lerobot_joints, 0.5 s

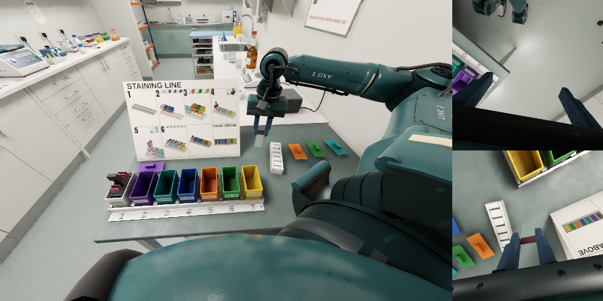R joints 117 81 -110 115 -83 94 -103, 370 -378 151, -1 1 -100, 68 74 0, 25. L joints -16 122 45 128 129 -89 55, 299 249 277, 0 0 -100, 0 100 0, 110. Torso joints 447. Base. Head -34 45. Camera 97 -46 468, 59 -40 -70, -57 -82 0
{"right_j1.pos": 116.8, "right_j2.pos": 80.7, "right_j3.pos": -110.3, "right_j4.pos": 115.4, "right_j5.pos": -82.6, "right_j6.pos": 94.1, "right_j7.pos": -103.2, "right_grip.pos": 23, "left_j1.pos": -16.5, "left_j2.pos": 121.7, "left_j3.pos": 45.0, "left_j4.pos": 127.9, "left_j5.pos": 128.9, "left_j6.pos": -89.3, "left_j7.pos": 54.8, "left_grip.pos": 100, "t1.pos": 447.3, "forward.pos": 0.0, "left.pos": 0.0, "turn_left.pos": 0.0, "pan.pos": -34.4, "tilt.pos": 44.6}

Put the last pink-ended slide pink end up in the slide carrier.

{"right_j1.pos": 117.2, "right_j2.pos": 62.5, "right_j3.pos": -108.9, "right_j4.pos": 121.3, "right_j5.pos": -75.6, "right_j6.pos": 87.8, "right_j7.pos": -84.3, "right_grip.pos": 20, "left_j1.pos": -16.4, "left_j2.pos": 121.8, "left_j3.pos": 45.1, "left_j4.pos": 127.8, "left_j5.pos": 129.1, "left_j6.pos": -89.4, "left_j7.pos": 54.8, "left_grip.pos": 100, "t1.pos": 446.3, "forward.pos": 0.0, "left.pos": -0.1, "turn_left.pos": 0.0, "pan.pos": -34.4, "tilt.pos": 44.6}
